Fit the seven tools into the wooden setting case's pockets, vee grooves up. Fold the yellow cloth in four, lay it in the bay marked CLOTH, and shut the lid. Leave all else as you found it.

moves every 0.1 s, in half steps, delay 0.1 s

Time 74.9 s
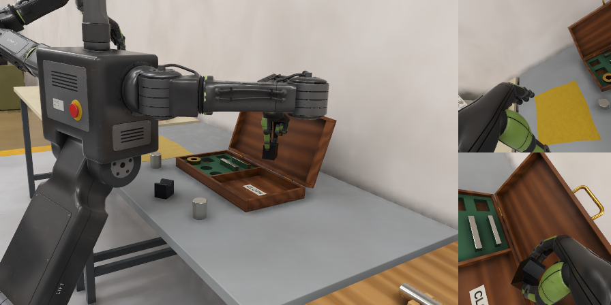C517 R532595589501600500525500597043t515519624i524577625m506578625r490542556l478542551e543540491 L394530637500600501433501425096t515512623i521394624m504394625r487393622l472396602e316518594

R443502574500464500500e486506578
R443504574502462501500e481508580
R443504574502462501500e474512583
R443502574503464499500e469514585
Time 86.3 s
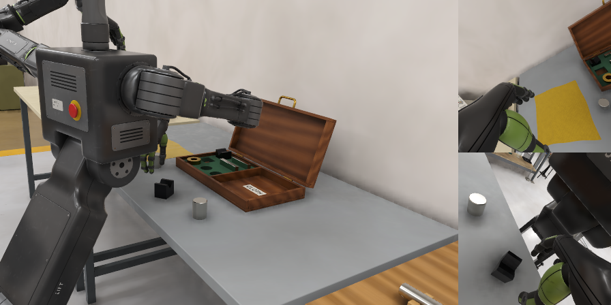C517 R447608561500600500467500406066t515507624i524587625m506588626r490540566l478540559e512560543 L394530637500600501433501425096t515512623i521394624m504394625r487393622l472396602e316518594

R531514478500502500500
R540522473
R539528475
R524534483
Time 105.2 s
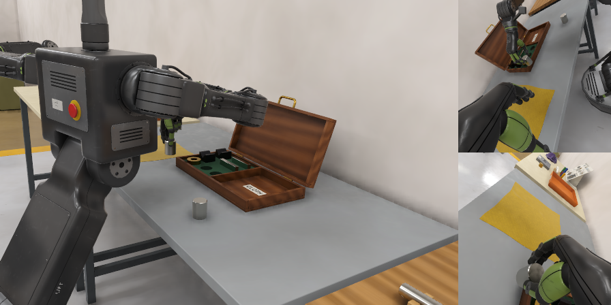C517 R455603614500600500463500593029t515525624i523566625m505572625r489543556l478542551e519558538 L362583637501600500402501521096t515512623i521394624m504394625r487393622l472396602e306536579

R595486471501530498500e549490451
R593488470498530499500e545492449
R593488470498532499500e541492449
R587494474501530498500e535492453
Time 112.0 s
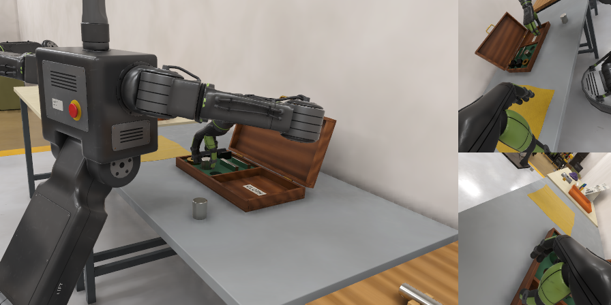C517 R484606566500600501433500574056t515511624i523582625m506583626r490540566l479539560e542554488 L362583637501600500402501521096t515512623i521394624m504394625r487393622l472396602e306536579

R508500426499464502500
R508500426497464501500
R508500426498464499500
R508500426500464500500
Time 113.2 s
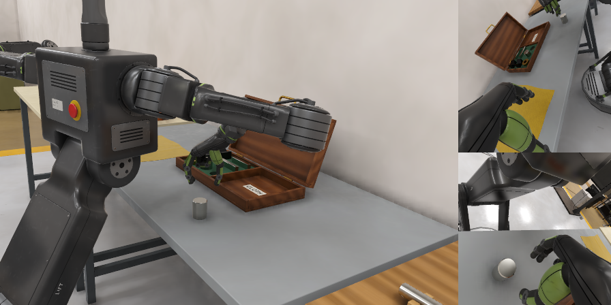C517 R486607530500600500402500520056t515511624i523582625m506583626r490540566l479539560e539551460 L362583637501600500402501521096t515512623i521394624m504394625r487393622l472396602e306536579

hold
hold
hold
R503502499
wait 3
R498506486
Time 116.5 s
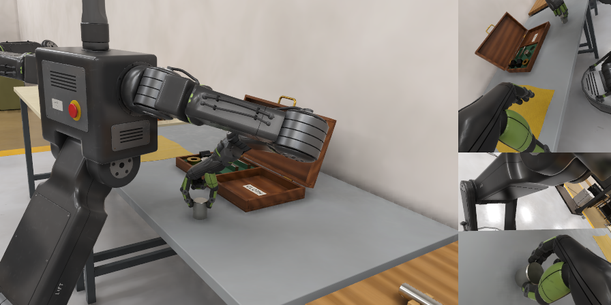C517 R484619520500600500402500521032t515522624i524569625m507571625r490540565l479539559e536553452 L362583637501600500402501521096t515512623i521394624m504394625r487393622l472396602e306536579

Rt503531490i498485496m499483494r500500497l501500497
Rm500482494r500500497l501500497
Rt502532489i498484496
Ri498484495r500500497l500500498
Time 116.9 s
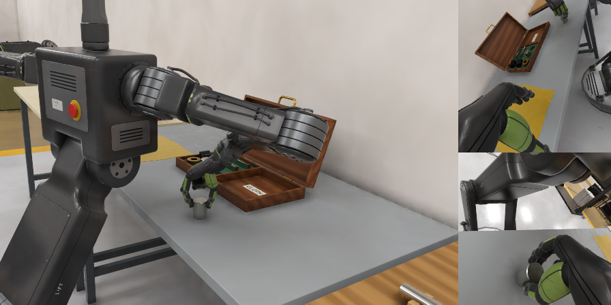C517 R484619520500600500402500521031t516523624i523568625m506571625r490540562l479539555e536553452 L362583637501600500402501521096t515512623i521394624m504394625r487393622l472396602e306536579

Rt502534488i498483495m499482493r500501497l500500498
Rt503535487m499481493
Rr500501498l500501498
Rt503536486r500501498
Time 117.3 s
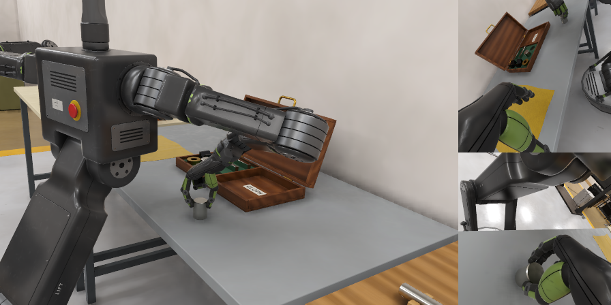C517 R484619520500600500402500521031t516523624i523568625m506570625r490541558l479539553e536553452 L362583637501600500402501521096t515512623i521394624m504394625r487393622l472396602e306536579

Rt503537485i498482494m500480492
Rr500501499l500501499
R502496501t503538484i498481494r500501499
R502480501t503539484m499479492l500501499e503486504
R500460504t504540483i497480493m498478491r499501499
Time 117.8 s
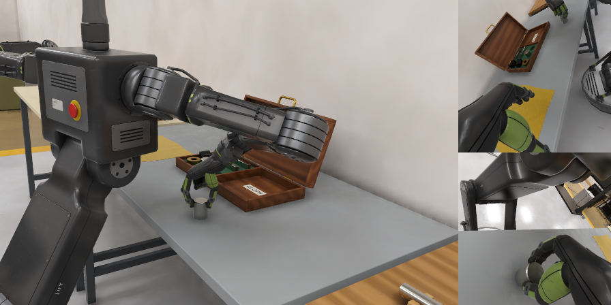C517 R484619520500600500402500521030t516523624i524568625m507571625r490542557l478541551e536553452 L362583637501600500402501521096t515512623i521394624m504394625r487393622l472396602e306536579

R502438523500498500500l500501500
R505426545500494500500
R507442571500492500500
R506468590500490500500
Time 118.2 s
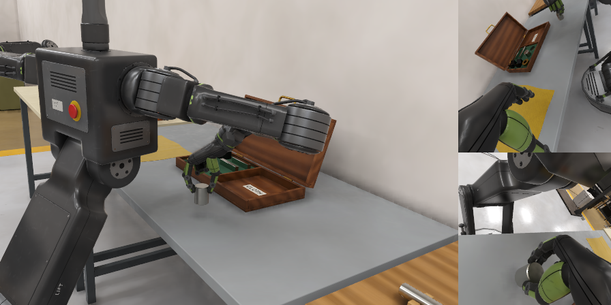C517 R485608525500600500402500519030t515524624i524567625m505571626r489543556l478542551e538550457 L362583637501600500402501521096t515512623i521394624m504394625r487393622l472396602e306536579

R508484600500490500500
R508488600500490500500
R509490598502490501500e500506603
R507490597502490501500e494498602
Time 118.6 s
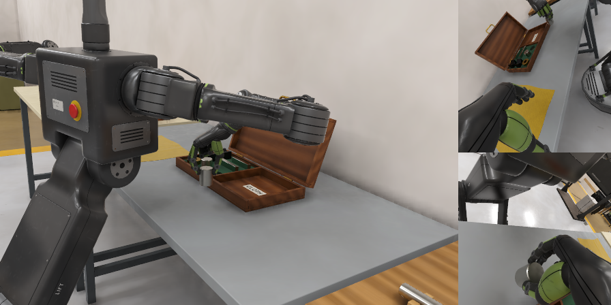C517 R487604546500600499401500511030t515524624i524567625m505571626r489543556l478542551e542552480 L362583637501600500402500521096t515512623i521394624m504394625r487393622l472396602e306536579

R507490597503490499500
R508490596503490499500
R508488596502490501500
R508488596502490501500
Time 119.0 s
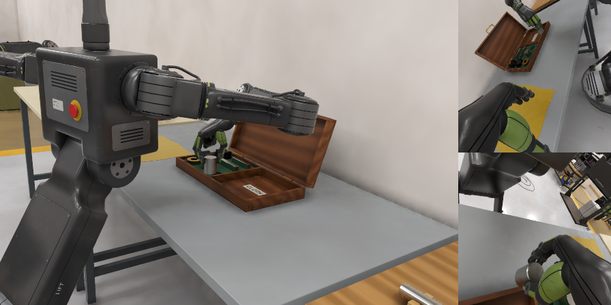C517 R489603568500600500400500503030t515524624i524567625m505571626r489543556l478542551e540553501 L362583637501600500402501521096t515512623i521394624m504394625r487393622l472396602e306536579

R507490597503490499500e461494592
R507498589501490498500e456492588
R505522558501492498500e465506556
R502544523e480520526
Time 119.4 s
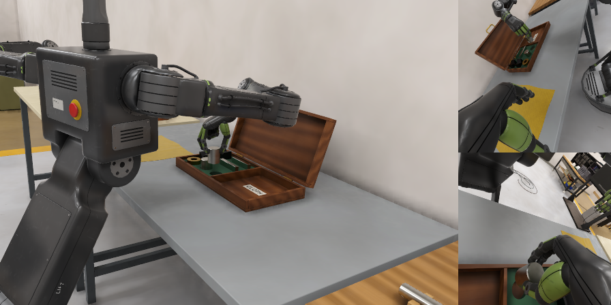C517 R491602589499600500400499496030t515524624i524567625m505571626r489543556l478542551e532552521 L362583637500600500402500521096t515512623i521394624m504394625r487393622l472396602e306536579

R504542502e492518507
R503528495
R502510496
R499502497
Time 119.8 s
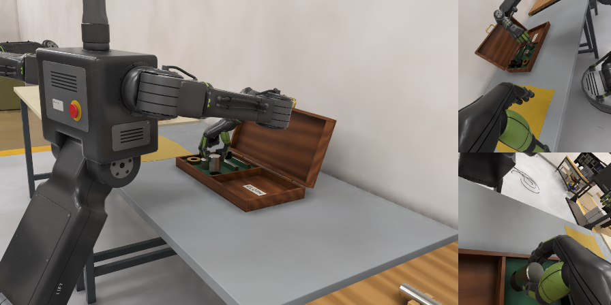C517 R491610592500600500400500494030t515524624i524567625m505571626r489543556l478542551e530556525 L362583637501600500402500521096t515512623i521394624m504394625r487393622l472396602e306536579

hold
hold
hold
hold
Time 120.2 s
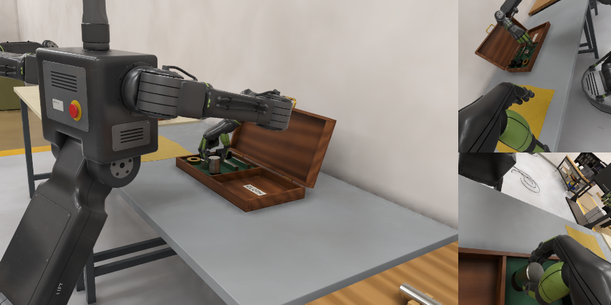C517 R491611592500600500400500494030t515524624i524567625m505571626r489543556l478542551e530557525 L362583637501600500402501521096t515512623i521394624m504394625r487393622l472396602e306536579

R500492496
R500492496
hold
hold
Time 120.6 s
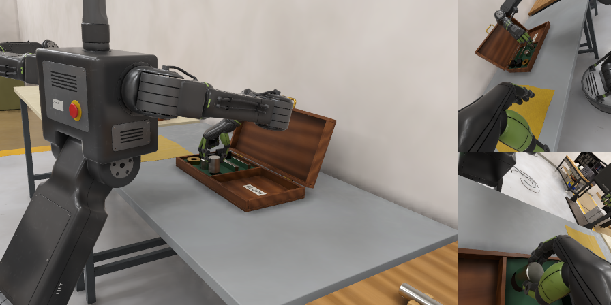C517 R491611592500600500400500494030t515524624i524567625m505571626r489543556l478542551e530557525 L362583637501600500402501521096t515512623i521394624m504394625r487393622l472396602e306536579

R506500496504500502500
R512504495505500503500
R509502496t503540483
R504498497502500501500
hold
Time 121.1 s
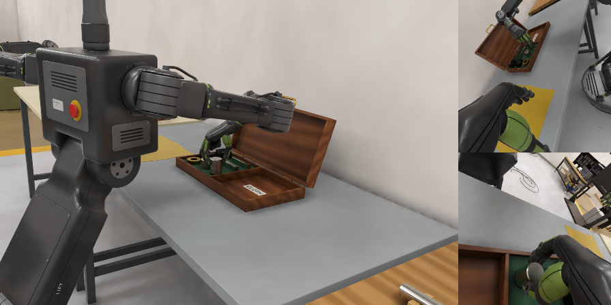C517 R493612592499600503400499494030t515524624i524567625m505571626r489543556l478542551e530558523 L362583637501600500402501521096t515512623i521394624m504394625r487393622l472396602e306536579

R499498497
R499502497
R499504497
R499502497
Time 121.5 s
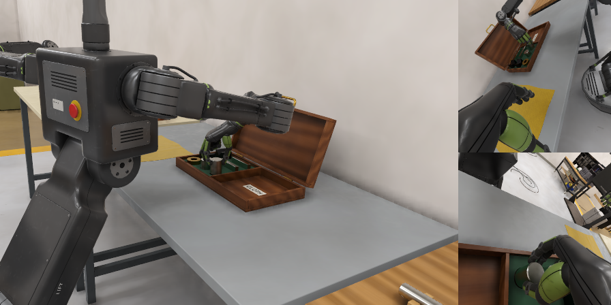C517 R493613592498600503400499494030t515524624i524567625m505571626r489543556l478542551e530558523 L362583637501600500402501521096t515512623i521394624m504394625r487393622l472396602e306536579

R499500497
hold
hold
hold
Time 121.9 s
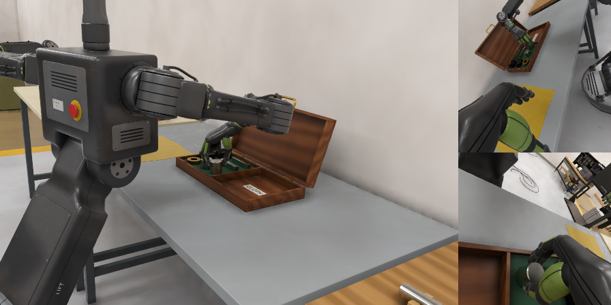C517 R493614592499600503400499494030t515524624i524567625m505571626r489543556l478542551e530559523 L362583637501600500402501521096t515512623i521394624m504394625r487393622l472396602e306536579

hold
R500502496
R502508496
R502510496
R499510497t503531489i497484495m500483493
Rt501511498i499495499m500494499
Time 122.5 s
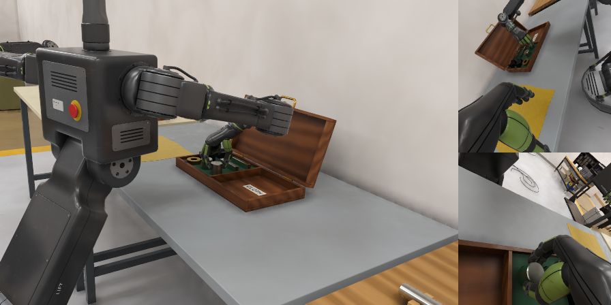C517 R493617592498600503400499494030t515524624i524567625m505571626r489543556l478542551e530560523 L362583637501600500402501521096t515512623i521394624m504394625r487393622l472396602e306536579

Rt500499500i500501500m500501500
Rt500497500i501503500m500503500
R502500496t500496500i500505500m500505500
Rt500488499i500513500m500512499r500500503l501498502
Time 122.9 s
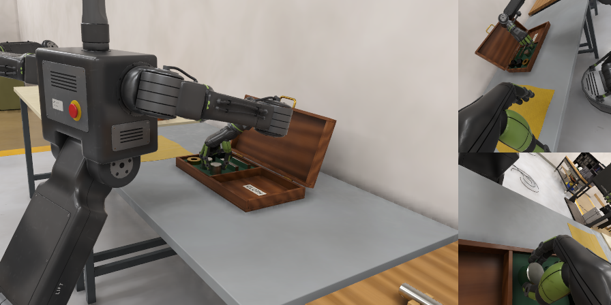C517 R493617592499600503400499494035t515521624i524570625m505573626r489543556l478542551e530560523 L362583637501600500402501521096t515512623i521394624m504394625r487393622l472396602e306536579

Rt500491500i500510500m501509499r500499504l500499503
Rt500495500i500506500m501503499r501498507l501498506
Rr500499504l500499504
Rr500501504
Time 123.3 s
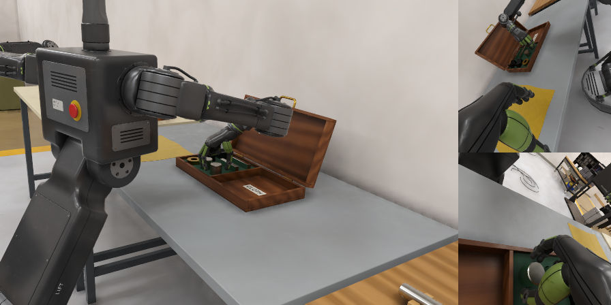C517 R493617592499600503400499494054t514512624i524581625m506582625r490541560l478540554e530561523 L362583637501600500402501521096t515512623i521394624m504394625r487393622l472396602e306536579

Rt501501500r500500502l500500502
Rr500500502
Rl501500502
Rr500499501
Rr500499501
Rl500500501
Rr500500501
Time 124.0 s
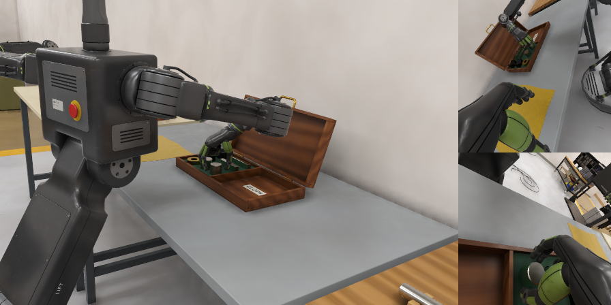C517 R493617592499600503400499494052t515513624i524580625m506581625r490540566l479539559e530561523 L362583637501600500402501521096t515512623i521394624m504394625r487393622l472396602e306536579

R501494498 L504498497t500495501i500505501m500506500r500506500l500504502
R501476498 L521500497502496501500t500489501i500512501m500512500r500512500l500509505
R503458499500502500500 L543502499500488500500t500489501i500514501m500512500r500512500l500508504
R509454500500512500500 L573504501500482500500t500487500i500512500m500512500r500512500l501506503
R515458501500522500500 L596506501500476500500t500488500i500511500m500512500r500512500l501508503
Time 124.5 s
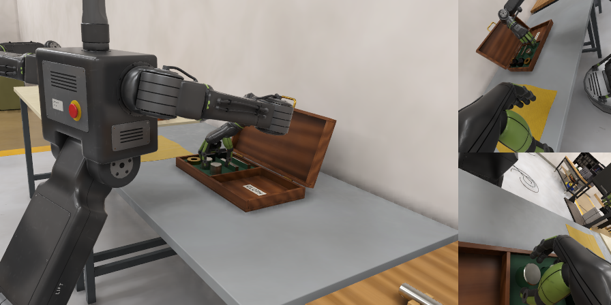C517 R493613592499600503400499495052t515513624i524580625m506580625r490540566l478539560e530559523 L367584637500600500401500517082t515502624i521406626m504404625r488404622l472403606e307536580

R515470501500530500500e518480478 L606508502500472500500t500488500i500511500m500512500r500512500l500508502
R512482499500534500500e518484473 L606508502500472500500t500487500i500511500m500512500r500512500l500510502
R510488498500536500500e517490470 L606508502502472501500t500494500i500506500m500507500r500507500l500509500
R509490500500538500500e515492474 L606508502502472501500t500490499i500505499m500502499r500505500l500509500
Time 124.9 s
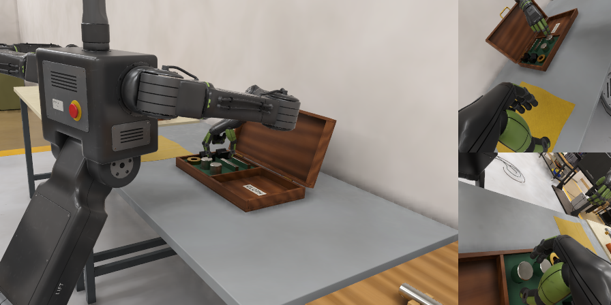C517 R496607592499600503401499515052t515513624i524580625m506580625r490540566l478539560e534555518 L388586638500600500400500498054t515488624i521420626m504419625r488418622l472413609e310535589

R511490501500538500500 L606508502501472498500t500498500i500504500m500504500r500504500l500503500
R513490500500538500500 L606508502501472498500t500497500l500504500
R513490500500538500500 L606508502500472500500t501490499i500506500m500504500
R513492500500538500500 L608508502500472500500t502473493i500515497m500507498
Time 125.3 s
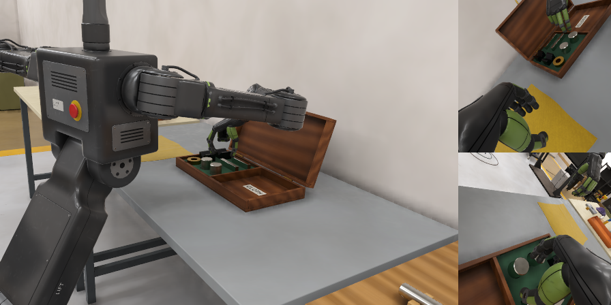C517 R499605593500600502411499546052t515513624i524580625m506580625r490540566l478539560e538553510 L414588638500600500403500475041t515482624i521426626m504425625r488425622l472422609e323539609

R513492502500538500500 L607508504503470499500t500501500i500499500m500501500
R513490500500538500500 L606508503503470499500
R513490500500536500500e510480480 L606508503502472501500m500497501e601528570
R513492500500536500500 L606508503500472500500
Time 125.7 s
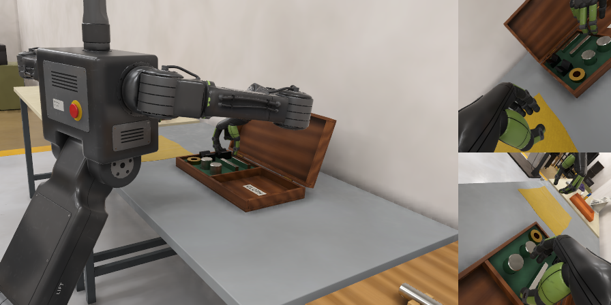C517 R501603594500600502425499566052t515513624i524580625m506580625r490540566l478539560e539551506 L435590639500600500410500457031t516474623i521429625m504427625r488425622l473423609e337545622

R515490501500538500500 L606508502500472500500
R513490500500538500500 L605510501502472501500
R513490502501538498500 L599508502503472499500
R513492500500538500500 L590506502503476499500
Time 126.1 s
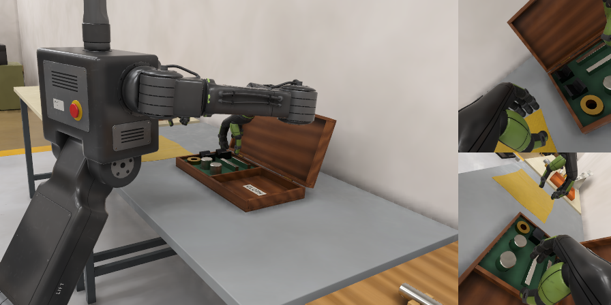C517 R504602594501600501446499584052t515513624i524580625m506580625r490540566l478539560e541547503 L458593640499600500420499440040t515480624i521426625m504426625r488425622l473423609e362550633

R513490500500538500500 L567504500500482500500
R511490501500538500500 L541502498500488500500
R511490501500538500500 L516500499
R513490502500538500500e501486503
